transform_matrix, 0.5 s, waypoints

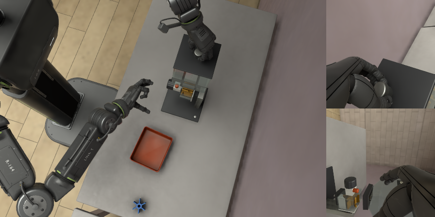R 463 5 268, 71 29 -64, -26 96 14, 81, tips 13 -11 103, 20 89 104, 5 90 105, -9 33 56, -18 32 50. L 586 148 410, 0 0 -100, -91 42 0, 19, tips 13 -22 104, 20 -53 105, 5 -55 105, -9 -36 47, -18 -35 42. Base. Camera 601 -261 1251, -8 24 -97, 95 30 0
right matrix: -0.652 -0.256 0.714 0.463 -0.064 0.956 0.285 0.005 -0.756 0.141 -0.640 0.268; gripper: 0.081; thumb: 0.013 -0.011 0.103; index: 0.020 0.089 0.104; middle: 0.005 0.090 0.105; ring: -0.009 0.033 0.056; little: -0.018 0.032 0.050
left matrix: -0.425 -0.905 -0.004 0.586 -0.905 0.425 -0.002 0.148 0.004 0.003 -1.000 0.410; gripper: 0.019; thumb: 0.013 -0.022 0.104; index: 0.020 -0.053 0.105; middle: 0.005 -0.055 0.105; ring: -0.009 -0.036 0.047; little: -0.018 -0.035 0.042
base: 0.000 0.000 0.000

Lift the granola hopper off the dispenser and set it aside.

right matrix: -0.652 -0.256 0.714 0.463 -0.064 0.956 0.285 0.006 -0.756 0.140 -0.640 0.268; thumb: 0.013 -0.010 0.103
left matrix: -0.424 -0.905 -0.005 0.585 -0.905 0.424 -0.002 0.258 0.004 0.003 -1.000 0.385; gripper: 0.004; thumb: 0.014 -0.036 0.100; index: 0.018 -0.047 0.103; middle: 0.005 -0.048 0.102; ring: -0.009 -0.035 0.047
